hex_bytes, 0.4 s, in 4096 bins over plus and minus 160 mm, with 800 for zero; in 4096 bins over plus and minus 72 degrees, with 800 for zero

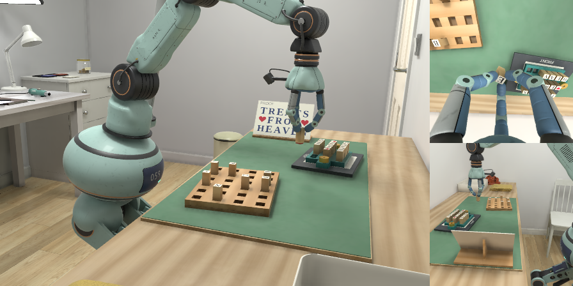R 224 208 1026, 0 100 -1, 73 1 68, 16, tips 0 -16 146, 14 8 147, -14 8 146. Base. Camera 345, 1 24 97, 100 -3 0

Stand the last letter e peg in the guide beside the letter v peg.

8DDC3E8177FC7FC649FD88008008007F77FA7F0800800800800800800
